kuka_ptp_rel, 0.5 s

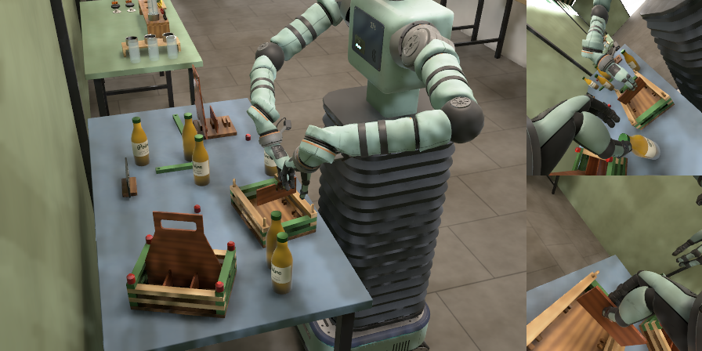R joints 63 7 -73 71 97 -59 -19, 368 160 133, 0 0 -100, -18 98 0, 0, tips 13 31 104, 18 43 106, 4 44 106. L joints 31 83 -40 100 137 -69 -45, 402 349 243, 0 0 -100, -27 96 0, 34, tips 13 -16 105, 18 -62 106, 4 -63 106. Torso joints 377. Base. Camera 802 1418 1019, -24 -81 -54, -96 29 -1

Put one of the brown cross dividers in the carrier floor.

R: PTP_REL {A1 -0.13, A2 -0.24, A3 -0.03, A4 -0.40, A5 -0.07, A6 0.11, A7 -0.28}
L: PTP_REL {A1 -0.03, A2 0.00, A3 0.02, A4 -0.06, A5 0.05, A6 -0.02, A7 -0.08}
L: GRIP(34.4)
